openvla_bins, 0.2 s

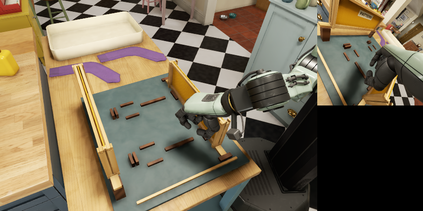R 108 76 650, -3 66 75, -79 -47 39, 8, tips 22 38 128, 24 76 131, 8 53 90, -14 48 79. Base. Camera 658, 1 -69 -73

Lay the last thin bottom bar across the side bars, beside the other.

127 153 123 128 148 149 17 128 128 128 128 128 128 128 128 128 128 128 128 128 128 128
